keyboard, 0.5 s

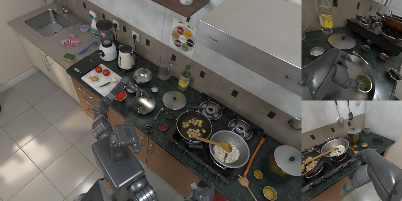R 326 1144 318, 0 71 70, 100 0 1, 72, tips 15 -12 123, 15 105 124, 6 44 75, -10 40 66, -22 39 60. L 16 1413 1041, 28 67 -69, -93 0 -38, 41, tips 16 -8 124, 15 -85 125, 6 -43 74, -10 -41 66, -22 -39 60. Base. Camera 1499, 4 80 60, 100 -5 0

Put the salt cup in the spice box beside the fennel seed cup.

L> d13 r2 w35 i3 q20 j2
